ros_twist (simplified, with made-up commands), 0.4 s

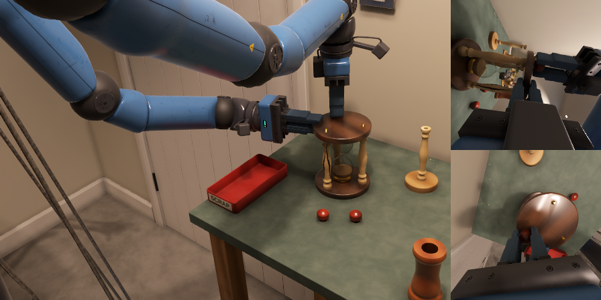R 658 -8 169, 0 0 -100, -71 -71 0, 23. L 609 4 146, 45 -89 0, 0 0 100, 13. Base. Camera -96 -718 718, 46 72 -52, 79 -60 -12

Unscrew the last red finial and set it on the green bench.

right_twist: {linear: {x: -0.002, y: 0.000, z: 0.001}, angular: {x: -0.01, y: 0.01, z: 2.00}}
right_gripper: {position: 0.000}
left_twist: {linear: {x: 0.000, y: 0.000, z: 0.000}, angular: {x: 0.00, y: 0.00, z: 0.00}}
left_gripper: {position: 0.000}
cmd_vel: {linear: {x: 0.000, y: 0.000}, angular: {z: 0.000}}
